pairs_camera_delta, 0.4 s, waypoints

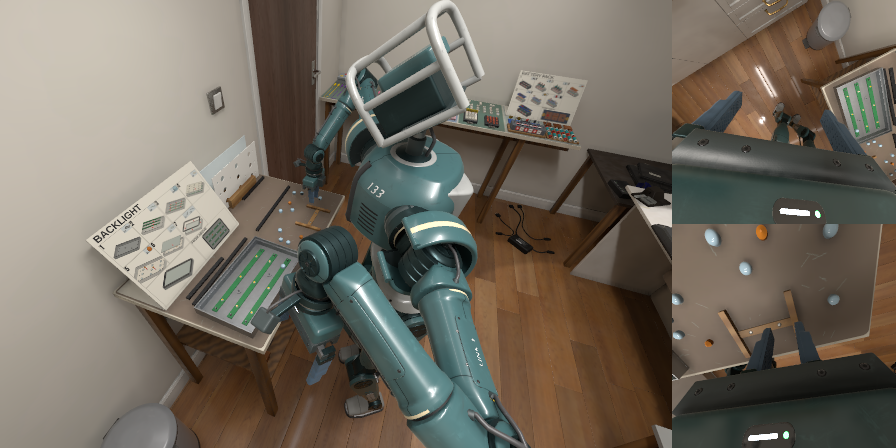R -94 -112 1279, -6 72 69, 38 -62 68, 30. L -64 200 508, -26 78 57, -50 -61 61, 110. Base. Camera 884, 5 -72 -69

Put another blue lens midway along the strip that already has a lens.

R: position x=+22 y=-41 z=+73 rotation rx=+0.1 ry=-0.1 rz=-0.1 | L: position x=+0 y=+0 z=+0 | base forward=+0 left=+0 turn_left=+0.0
